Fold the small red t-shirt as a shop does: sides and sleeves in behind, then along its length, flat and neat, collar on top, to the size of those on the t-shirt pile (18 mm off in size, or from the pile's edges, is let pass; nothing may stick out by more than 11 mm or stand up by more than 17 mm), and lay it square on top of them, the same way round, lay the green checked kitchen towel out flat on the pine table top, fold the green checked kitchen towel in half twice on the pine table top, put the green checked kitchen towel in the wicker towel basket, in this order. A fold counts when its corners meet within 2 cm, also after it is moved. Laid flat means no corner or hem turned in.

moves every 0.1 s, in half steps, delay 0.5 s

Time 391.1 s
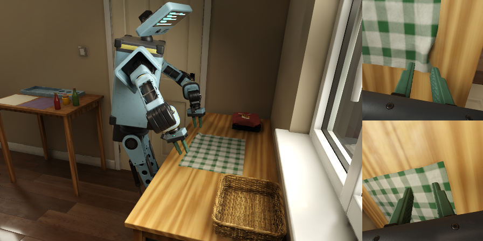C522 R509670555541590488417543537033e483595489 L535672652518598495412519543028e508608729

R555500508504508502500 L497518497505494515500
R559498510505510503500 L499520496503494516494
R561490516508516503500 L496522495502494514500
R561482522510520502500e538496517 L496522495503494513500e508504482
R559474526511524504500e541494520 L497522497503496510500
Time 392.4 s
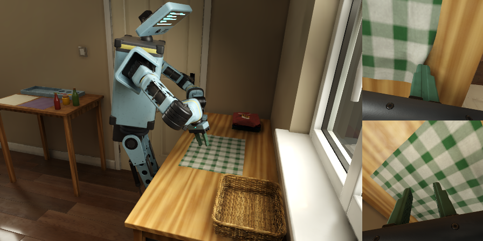C522 R540658567531594491436528572036e500594499 L534682650500600500407501536000e510612721

R539444543510532505500 L509510498
R538448541508530503500 L507506499
R533454538508528503503e537486540 L504506499
R529460533510528502500 L503506500
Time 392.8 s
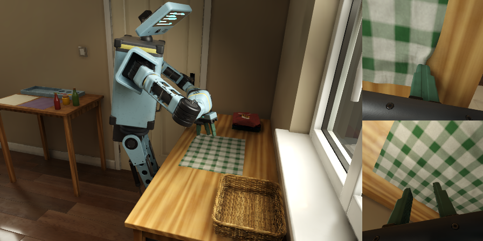C522 R549648575527596492452521585036e510593507 L536685649500600500407500537000e510613720

R525468526508524503500
R516482515505514503500
R504494505
hold
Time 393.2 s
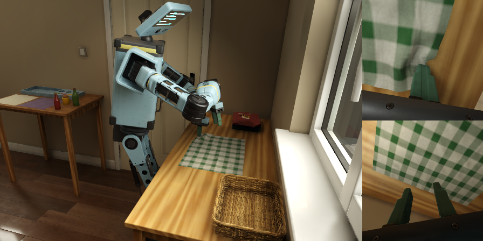C522 R558635585522597493475512596039e519591517 L537686649500600500407500537000e510613719

hold
hold
hold
hold
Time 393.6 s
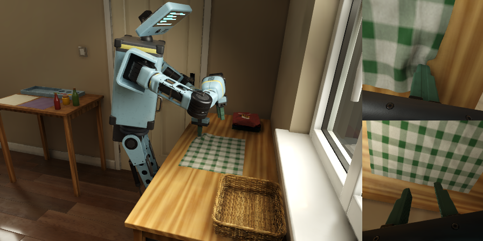C522 R560632588519598494484509598039e522590521 L537686649500600500407500537000e510613719

R503500500
hold
R503500500
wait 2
L498506501
L494504502
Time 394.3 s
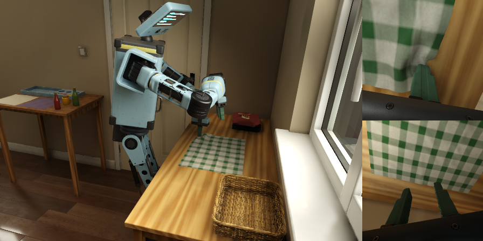C522 R561632588520598494484509598039e522590521 L537686649500600500407500537000e510613719

L490504503
L485502505
R500500500 L485496505
L487490506500500500510
L491482505500504497500
L493474504499508496514
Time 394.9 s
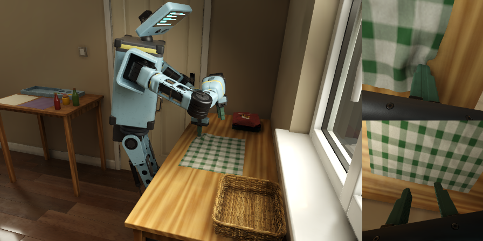C522 R561632588519598494484509598039e522590521 L536686649501600500407501537000e510613719

L494470505499512493500
L495470507499514490510
L494472505499516490500e503480519
L497478505498516491500
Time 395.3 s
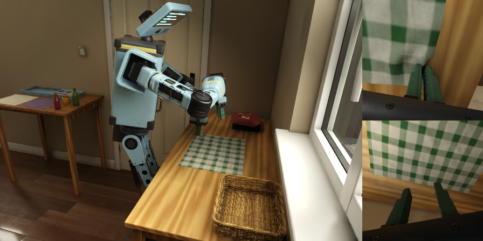C522 R561632588520598494484509598039e522590521 L534683650502600500408502539017e509613721

L500488503
L498496501499502498500
hold
hold
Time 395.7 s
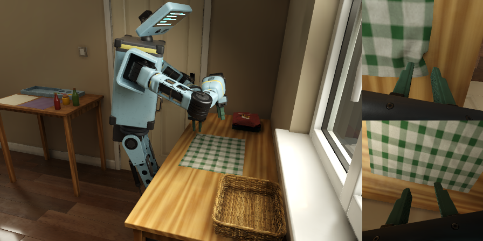C522 R561632588520598494484509598039e522590521 L533676652509600498413509549030e509610725

L502502499501510502500
L500502497503522500503
L500502497503528500500
L499504498504530502503
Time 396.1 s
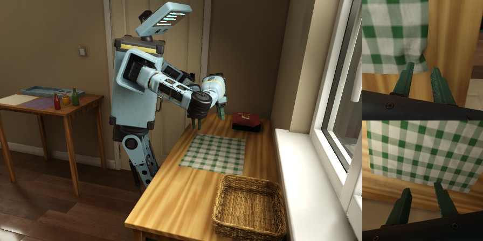C522 R561632588520598494484509598039e522590521 L533675652511599497414511551030e509608727

L499504498504530502500
L500502497503530503500
L499502496503530503500
L499502496504530502503e515486493
